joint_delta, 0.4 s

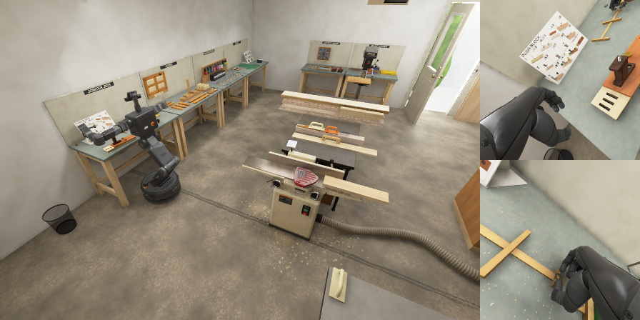R joints 63 66 -80 96 49 -43 45, 525 -369 866, 4 0 -100, 100 0 4, 7, tips 17 31 107, 18 62 108, 6 44 75, -10 40 66, -22 39 59. L joints 77 104 -68 117 107 -60 -17, 341 430 1064, 0 0 -100, -88 48 0, 40, tips 15 -19 124, 24 -74 125, 6 -74 125, -10 -40 66, -21 -39 59. Torso joints 323. Base. Camera -2046 1537 2289, 36 -72 -59, -89 -45 -1

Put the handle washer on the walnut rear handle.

R492496499493493509503499t501500499i499499500m500500500r500500499l500500500 L500500500500500500500499t500500500m500500500r500500500l500500500
